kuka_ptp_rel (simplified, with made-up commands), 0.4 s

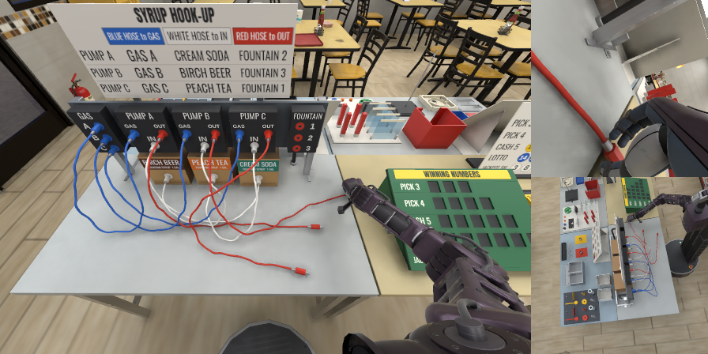R joints 27 50 -46 70 9 -32 37, 553 -414 17, 18 -38 -91, 98 5 17, 24, tips 12 20 105, 20 57 106, 5 56 106, -8 33 55, -18 33 50. Torso joints 725. Base. Head -9 49. Camera 128 -15 664, 65 -10 -75, -15 -99 0

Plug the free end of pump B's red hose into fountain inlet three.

PTP_REL {A1 0.14, A2 -0.22, A3 -0.05, A4 -0.41, A5 0.00, A6 0.18, A7 -0.11}
GRIP(0.0)
SET_thumb({thumb_x 0.1, thumb_y 7.5, thumb_z 0.0})
SET_index({index_x 0.1, index_y -7.8, index_z 0.1})
SET_middle({middle_x 0.0, middle_y -7.6, middle_z 0.1})
